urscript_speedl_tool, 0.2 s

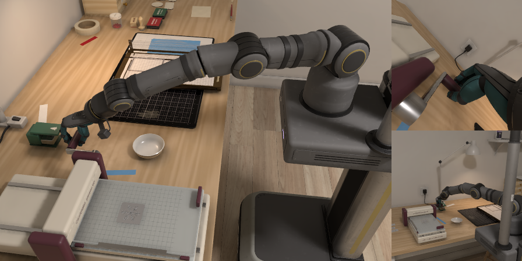R -325 672 680, -21 98 3, -97 -21 12, 13, tips 13 26 104, 18 51 105, 3 52 104. Camera 770, 0 68 73, 100 0 0

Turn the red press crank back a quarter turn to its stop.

speedl(in_tool([0.001, -0.001, -0.057, 0.00, 0.00, 0.00]), a=5)
rq_move(255)
set_thumb([-0.002, -0.022, 0.010])
set_index([0.003, 0.020, 0.006])
set_middle([-0.001, 0.006, 0.004])
